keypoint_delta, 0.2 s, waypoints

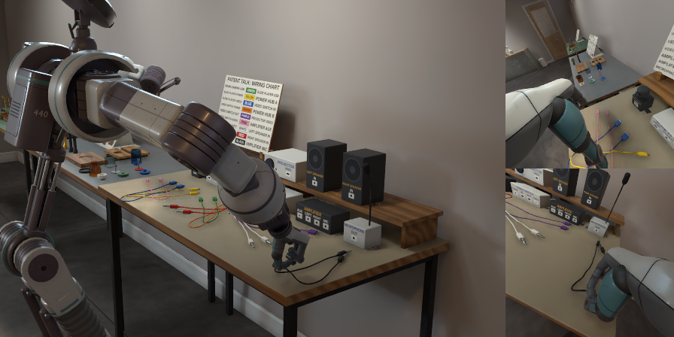R 97 736 1658, -13 98 16, 78 0 62, 0, tips 24 48 134, 28 64 137, 9 56 78. L -379 495 2495, 20 97 14, 58 0 -81, 83, tips 21 14 152, 22 -125 154, 8 -55 93. Base. Camera 1571, 0 26 97, 100 0 0

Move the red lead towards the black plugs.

R479524480499499500499499500t502514492i503485490m500501499 L500500500497500504503499497t500500500i500496498m500500500 B500500500
